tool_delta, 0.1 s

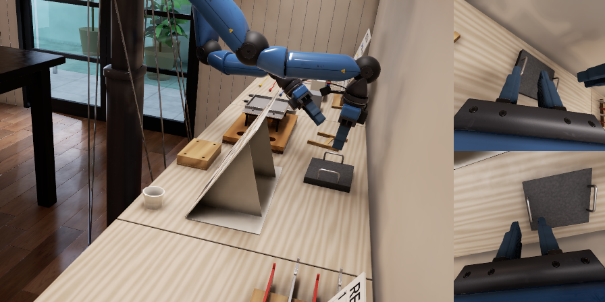R 373 455 1232, -13 99 4, 31 0 95, 31. L 355 455 1433, 66 61 -44, -14 -48 -87, 31. Base. Camera 603, 4 38 92, 100 -10 0

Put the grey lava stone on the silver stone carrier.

L490503519500500520500 B500500500
